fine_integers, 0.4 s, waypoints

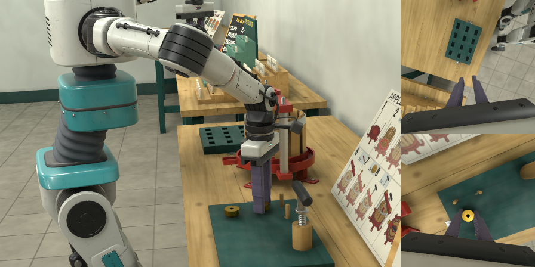R 358 -373 26, 0 0 -100, -70 -71 0, 33. L 450 400 304, 0 0 -100, -97 -23 0, 25. Base. Camera -140 -1562 554, 28 93 -26, 95 -30 -5
35817,-37318,2641,-29050,11869,-6,3280,45045,40020,30360,-24625,19456,-16,2485,0,0,0

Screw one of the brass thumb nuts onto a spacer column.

36459,-34772,7627,-29605,10557,24,0,45029,40031,30386,-24625,19456,-18,2485,17,6,1
